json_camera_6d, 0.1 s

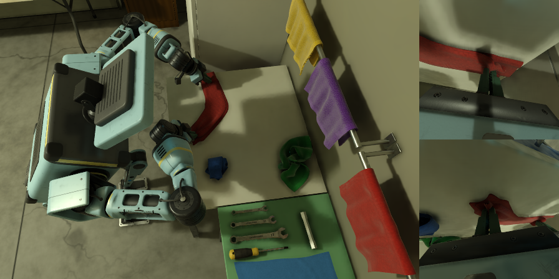R -69 -20 1202, 49 4 87, -59 -72 36, 4. L -6 -281 1330, 58 23 78, -23 -87 43, 4. Base. Camera 1212, -1 -45 -90
{"right": {"position": [-0.069, -0.020, 1.202], "rotation": [-0.641, 0.692, 0.331, -0.592, -0.721, 0.361], "gripper": 0.004}, "left": {"position": [-0.006, -0.281, 1.330], "rotation": [-0.783, 0.430, 0.450, -0.234, -0.873, 0.427], "gripper": 0.004}, "base": [0.000, 0.000, 0.000]}

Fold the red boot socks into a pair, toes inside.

{"right": {"position": [-0.070, -0.018, 1.203], "rotation": [-0.642, 0.692, 0.330, -0.592, -0.721, 0.361], "gripper": 0.006}, "left": {"position": [-0.007, -0.277, 1.331], "rotation": [-0.784, 0.429, 0.449, -0.233, -0.874, 0.427], "gripper": 0.005}, "base": [0.000, 0.000, 0.000]}
